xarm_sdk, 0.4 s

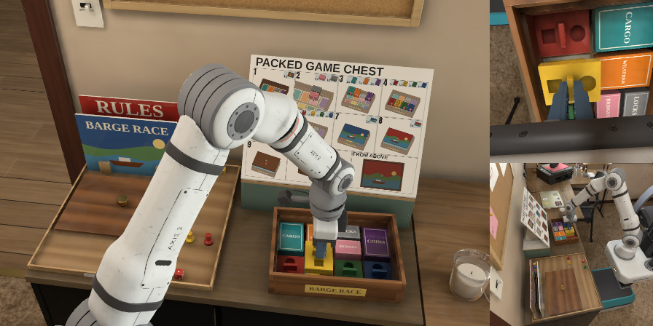R 429 -321 86, 0 1 -100, 100 5 0, 7. Base. Camera -395 -282 1007, 76 12 -64, 15 -99 0
arm.set_servo_cartesian([429.5, -321.4, 86.2, 179.8, -0.7, 92.6])
arm.set_gripper_position(54)
base.move(0.0, 0.0, 0.0)

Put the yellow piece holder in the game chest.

arm.set_servo_cartesian([430.0, -324.7, 72.8, 179.8, -0.4, 92.8])
arm.set_gripper_position(0)
base.move(0.0, 0.1, 0.0)
